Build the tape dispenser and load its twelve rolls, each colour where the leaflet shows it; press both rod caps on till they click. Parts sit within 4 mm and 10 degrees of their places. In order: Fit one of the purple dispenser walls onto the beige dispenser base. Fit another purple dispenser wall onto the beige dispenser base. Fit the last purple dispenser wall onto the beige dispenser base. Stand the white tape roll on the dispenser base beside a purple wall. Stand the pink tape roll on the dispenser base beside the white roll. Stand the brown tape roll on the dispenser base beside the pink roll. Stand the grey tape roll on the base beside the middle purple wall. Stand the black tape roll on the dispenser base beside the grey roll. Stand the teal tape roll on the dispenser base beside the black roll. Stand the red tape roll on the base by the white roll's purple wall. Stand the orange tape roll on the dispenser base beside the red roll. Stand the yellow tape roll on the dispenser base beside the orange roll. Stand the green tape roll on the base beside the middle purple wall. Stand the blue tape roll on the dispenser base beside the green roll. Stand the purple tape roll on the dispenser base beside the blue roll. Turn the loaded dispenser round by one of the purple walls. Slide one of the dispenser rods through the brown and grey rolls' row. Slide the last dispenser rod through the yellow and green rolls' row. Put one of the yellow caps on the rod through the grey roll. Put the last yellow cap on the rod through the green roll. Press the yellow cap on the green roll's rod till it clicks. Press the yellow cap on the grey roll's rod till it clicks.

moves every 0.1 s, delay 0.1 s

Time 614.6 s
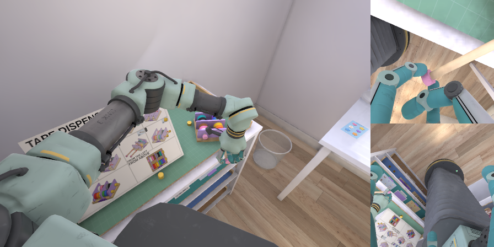C546 R605537270500600500454500411142t500418647i571541647m429541647e626501207 L540645344500600497497503600026t500471602i516492647m484493647e473564341 E522546

L498499512
L498499516
L497499517
L497499513
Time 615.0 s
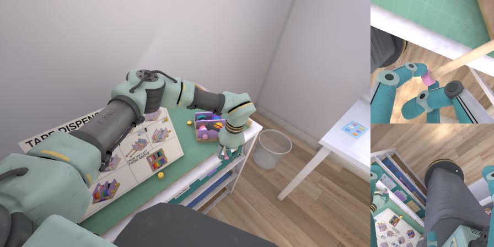C546 R605537270500600500454500411142t500418647i571541647m429541647e626501207 L540645350500600497497503600026t500471602i516492647m484493647e473564341 E522546

hold
hold
L499498499
hold
hold
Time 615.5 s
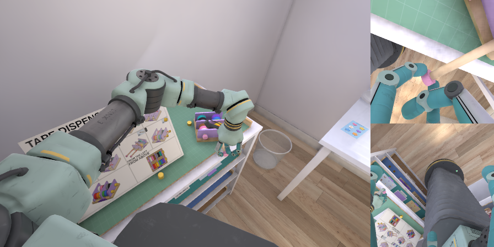C546 R605537270500600500454500411142t500418647i571541647m429541647e626501207 L540645352500600497497503600026t500471602i516492647m484493647e473564341 E522546

hold
L499499505
L498498511500501499500
L498498514
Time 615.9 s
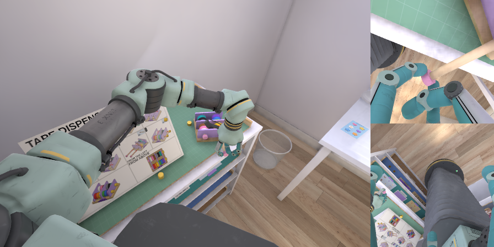C546 R605537270500600500454500411142t500418647i571541647m429541647e626501207 L540645353500600498497502600026t500471602i516492647m484493647e474564340 E522546

L497498514
L498499513
L498499513501500500500
L498499514503500500500
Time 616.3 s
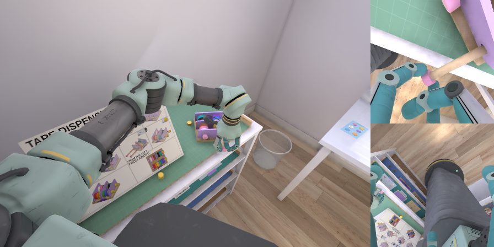C546 R605537270500600500454500411142t500418647i571541647m429541647e626501207 L539645358501600497498503600026t500471602i516492647m484493647e474565340 E522546

L498498516504500500500
L497498519506500500500
L497497521508500500500
L497498519508500500500
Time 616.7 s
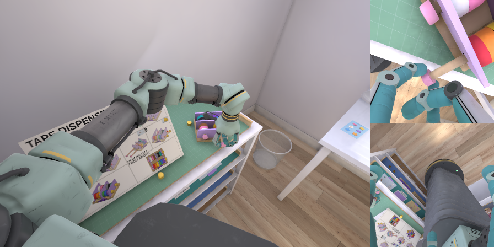C546 R605537270500600500454500411142t500418647i571541647m429541647e626501207 L539645365500600503498497600026t500471602i516492647m484493647e475564340 E522546

L498498516506499500500
L498498514
L498498512502500500500
L497499511502500500500
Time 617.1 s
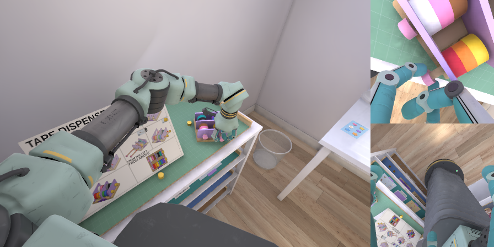C546 R605537270500600500454500411142t500418647i571541647m429541647e626501207 L539645372500600509498491600026t500471602i516492647m484493647e476564340 E522546

L498499510503500500500
L498499507
hold
hold
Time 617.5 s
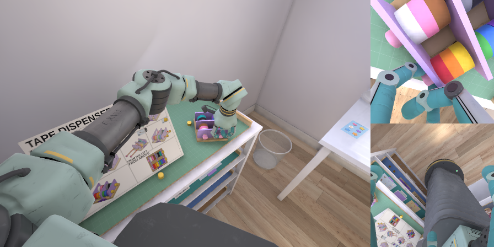C546 R605537270500600500454500411142t500418647i571541647m429541647e626501207 L538645375500599512498488599026t500471602i516492647m484493647e477564339 E522546

hold
hold
Li509495500m491495500
Li514492499m486492499
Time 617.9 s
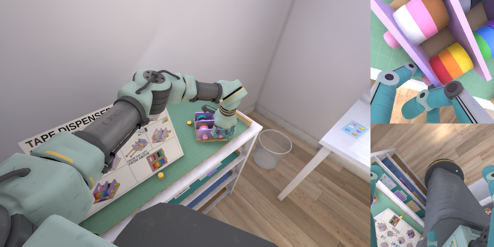C546 R605537270500600500454500411142t500418647i571541647m429541647e626501207 L538645375500599512498488599028t500471602i517491647m483492647e477564339 E522546

Li513493499
Li509495500m491495500
Li500499500m500498500
Li496501500m503500500
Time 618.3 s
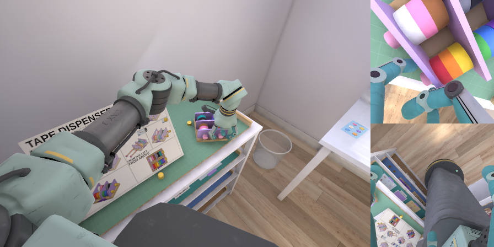C546 R605537270500600500454500411142t500418647i571541647m429541647e626501207 L538645375500599512498488599047t500471602i529484646m471485647e477564339 E522546

Lm504501500
hold
hold
hold
L499485497
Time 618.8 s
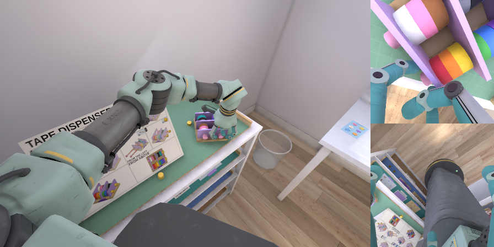C546 R605537270500600500454500411142t500418647i571541647m429541647e626501207 L538645375500599512498488599041t500471602i525486646m475486647e477564339 E522546

L498471495
L492459491
L484458487499499500500
L470458483498497499500
